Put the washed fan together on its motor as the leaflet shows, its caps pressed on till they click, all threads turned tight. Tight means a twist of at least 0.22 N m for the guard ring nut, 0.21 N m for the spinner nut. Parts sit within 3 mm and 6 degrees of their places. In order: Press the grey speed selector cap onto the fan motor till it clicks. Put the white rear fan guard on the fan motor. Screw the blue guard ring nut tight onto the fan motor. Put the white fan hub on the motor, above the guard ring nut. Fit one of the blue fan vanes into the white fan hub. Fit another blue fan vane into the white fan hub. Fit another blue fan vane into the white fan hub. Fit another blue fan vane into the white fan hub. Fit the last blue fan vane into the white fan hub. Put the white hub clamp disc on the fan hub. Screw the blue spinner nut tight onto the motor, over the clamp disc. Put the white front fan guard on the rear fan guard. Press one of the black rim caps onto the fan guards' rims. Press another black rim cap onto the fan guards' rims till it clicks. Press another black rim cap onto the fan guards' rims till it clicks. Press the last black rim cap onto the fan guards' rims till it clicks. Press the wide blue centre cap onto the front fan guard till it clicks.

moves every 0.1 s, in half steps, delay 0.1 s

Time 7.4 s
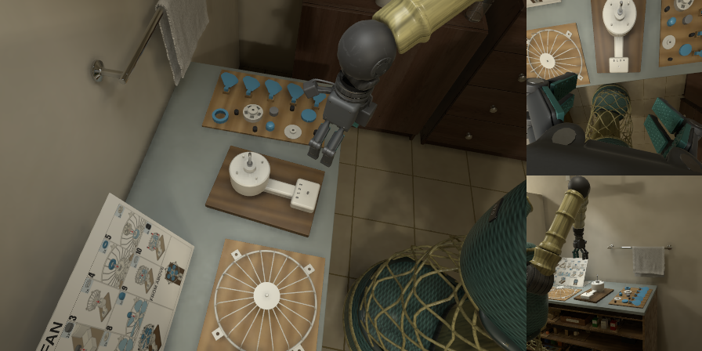C560 R547652359500600500557500582112e645539401

hold
B499500504
B497500516
B494500532
R498500494 B491500546
B489499557
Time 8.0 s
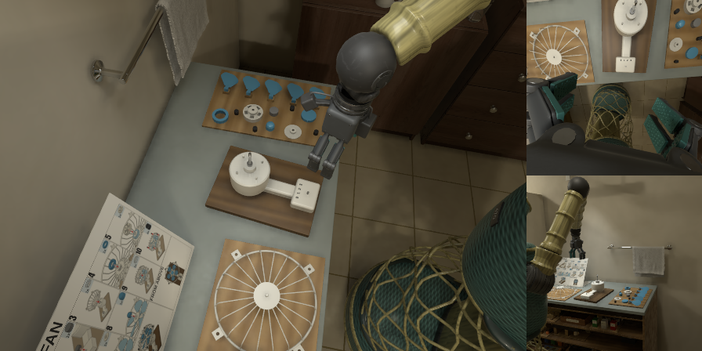C560 R544653346500600500550500586112e639539396

B488499565
B487499569
B486499570
B487499566
B489499559
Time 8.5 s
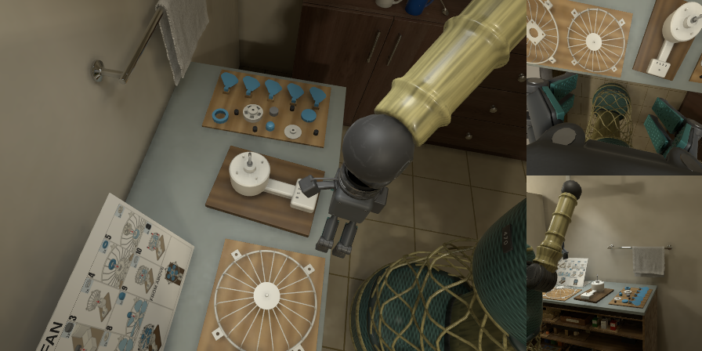C560 R544652306501600500527500596112e623539379

B491499548
B493500535
B496500519
R501498503
R500500504
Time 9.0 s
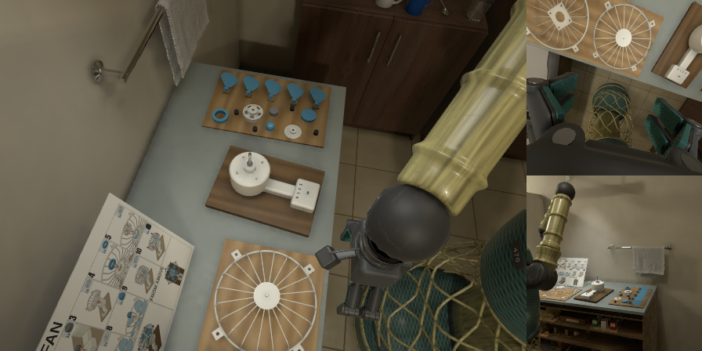C560 R547652289500600501516499599112e618539370

hold
hold
hold
E493500
E471500
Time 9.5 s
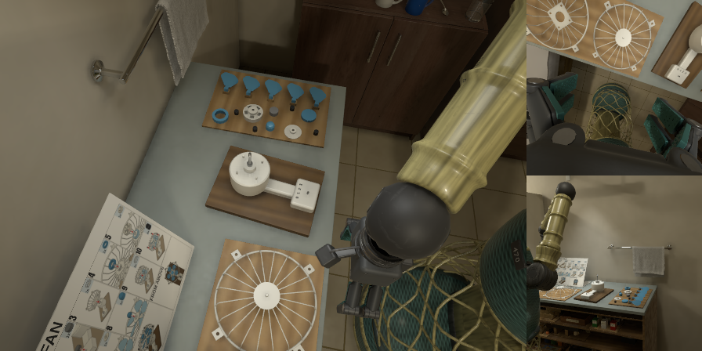C560 R547652290500600500516500599112e618539370

E439500
E407500
E387500
E386500
E403500
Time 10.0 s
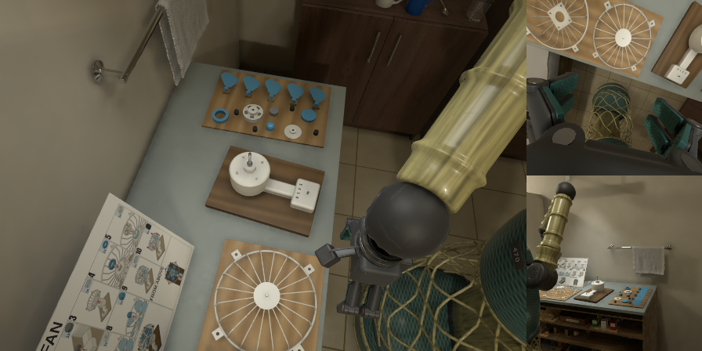C560 R547653290500600500516500599112e618539370

E436500
hold
hold
hold
hold
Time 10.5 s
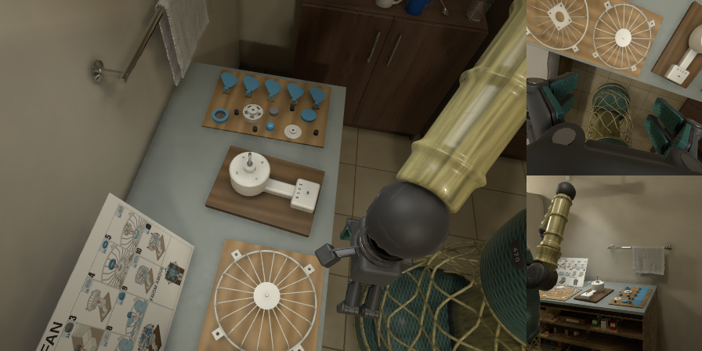C560 R547653290500600500516500599112e618539370

hold
hold
R500480500
R499456504
R499434519
R497428539500500500460e529490541
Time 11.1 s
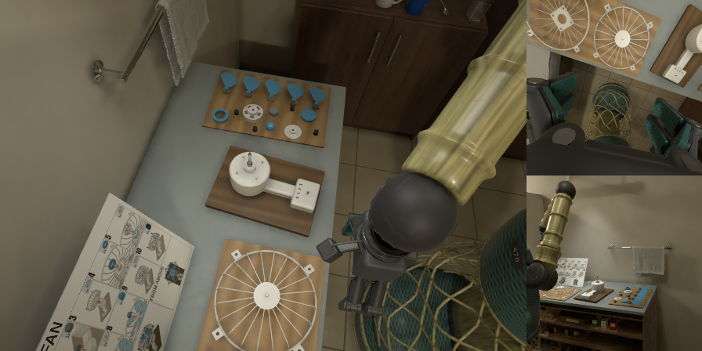C560 R547644292500600500516500599112e621537373

R489452568500500500460e522498560
R482488593500498500460e515506571
R481520604500498500460e509514570
R484538601500498500471e503518566
R486546598e500520563
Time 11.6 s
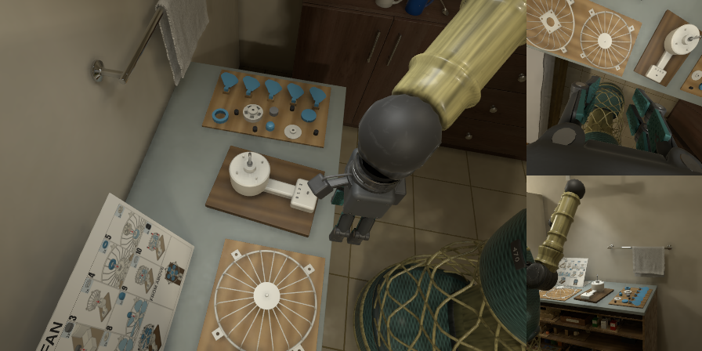C560 R543642315500600499515501599042e626539391

R484546599e499522561
R484546599502500499500e501524560
R486546598e501524558
R486548598502498499500e503524558
R484546599e503526558
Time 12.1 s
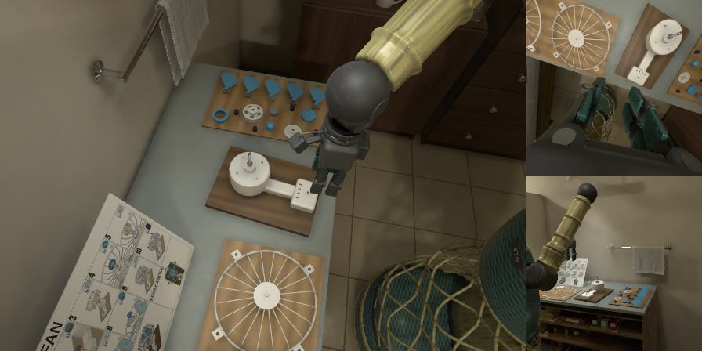C560 R539655342501600500514500599042e626546408

R484546599e505528557
R484546599501498502500e504530555
R486546598e505532553
R485546596e505532551
R483546597e502534549
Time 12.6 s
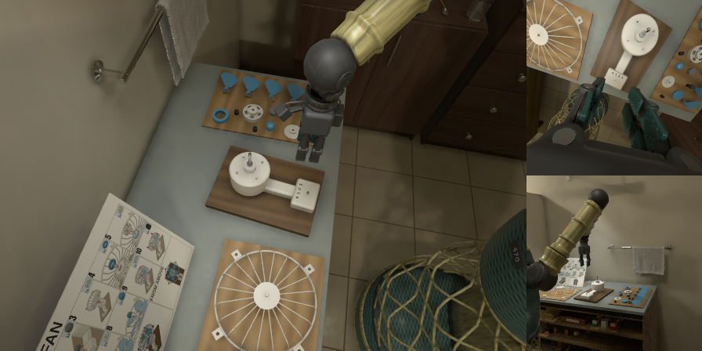C560 R535668370500600499512501599042e627555424

R483546597502498499500e502536549
R484546599e504538549
R486544598e506536546
R486544598e505536544
R484546599e504538543
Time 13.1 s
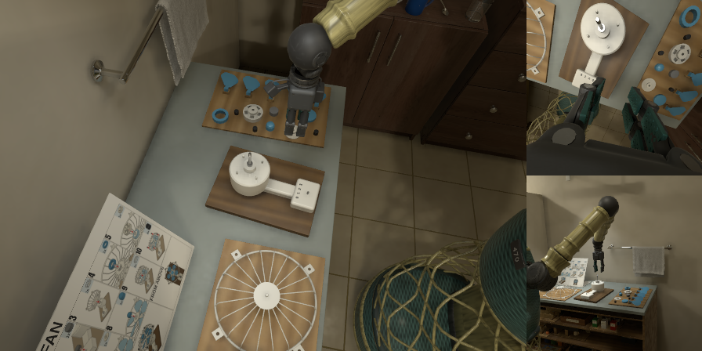C560 R530680397501600500511500599042e628565438

R483546597501498502500e504540541
R483546597e501542539
R486546598e501542537
R486546598e500544535
R483544597502498499500e498546534
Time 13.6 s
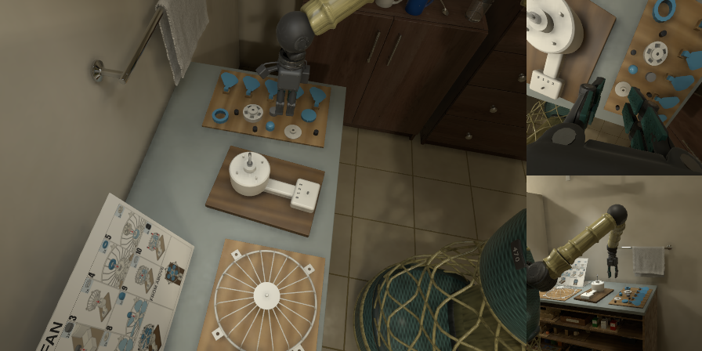C560 R526693424500600499511501599042e629577449

R485546596e497546530
R485556590e492546528
R486566579e487550525
R489576555
R495582533
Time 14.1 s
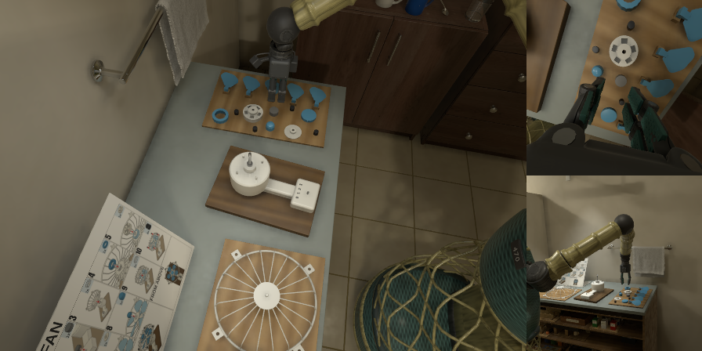C560 R522710447501600499510501600042e625591457

R497568511
R498548501
R499522498
R501506498501498502500e504506505
Re506504505
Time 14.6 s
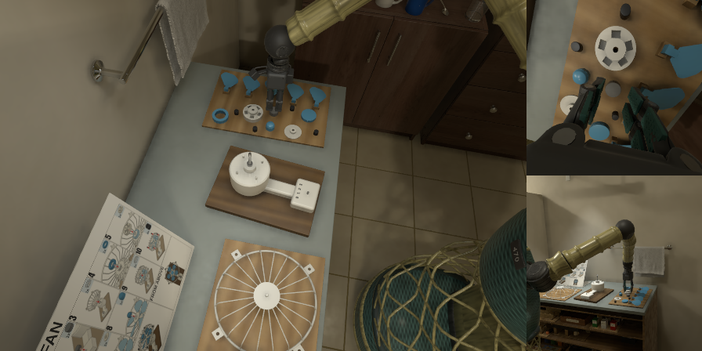C560 R522722449500600500509500600042e621596457

hold
hold
hold
hold
hold
hold
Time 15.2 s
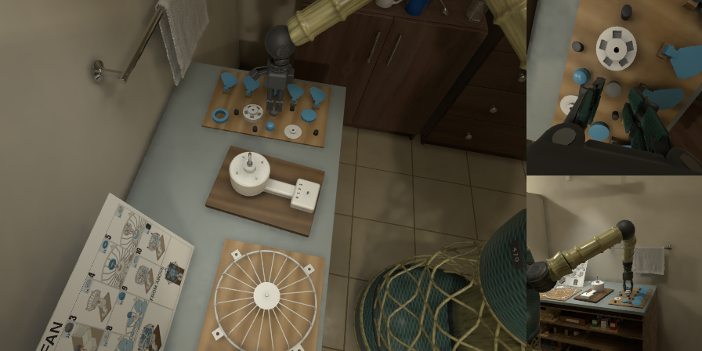C560 R522722449500600500509500600042e622596457

R499498498
hold
R501498498
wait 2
R499510496
R501524496
R501532496
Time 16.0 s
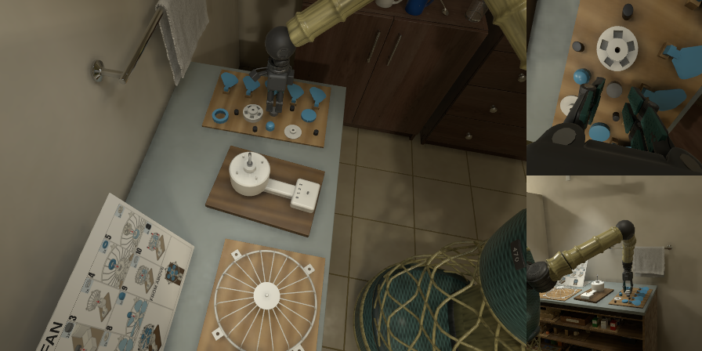C560 R522724448500600500509500600042e620597457

R499534498
R499530498
R502524499e492514502
Re497508503
hold
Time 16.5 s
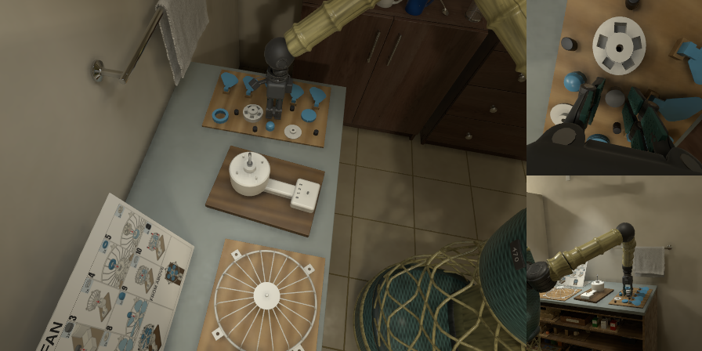C560 R522731448500600500509500600042e618600457

R499498498
R499500498502502499460
hold
R499498498500500500500
hold
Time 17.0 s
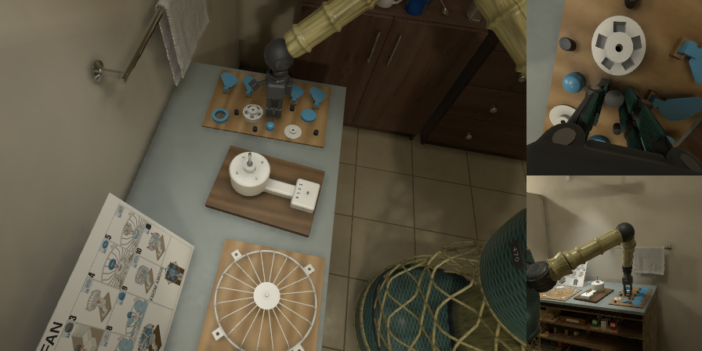C560 R522731448500600500509500600029e617600456

hold
hold
R501482498
R503460495e518484503
R505438482e523470499
R509428466e523458493
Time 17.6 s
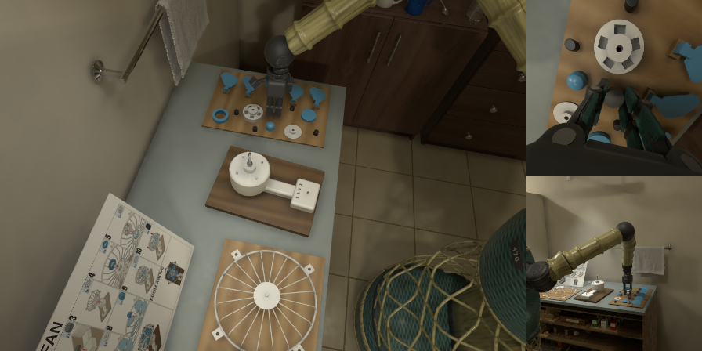C560 R522726447500600500509500600029e621596457

R513434440e516452485
R518448420e508454477
R520464406e500456471
R523474401499502498500e495460468
R522478399e492462467
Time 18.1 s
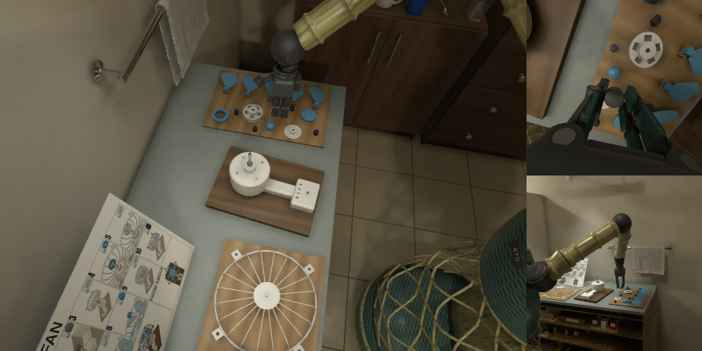C560 R526711428500600501510499600029e622583450

R522478399e490462466
R522476399498500501500e489462464
R524478399498502501500e488462460
R522478399e485464457
R522478399e484466455
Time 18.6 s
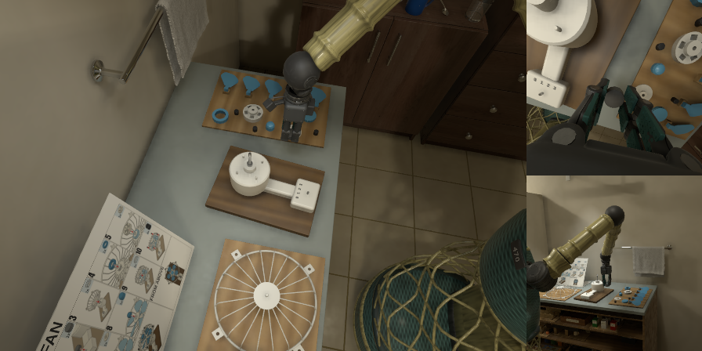C560 R533706401500600501511499599029e619572439

R522478399e484468455
R523480401e483468451
R523490401e476472447
R520508406498502499500e467482447
R515538431e457500454
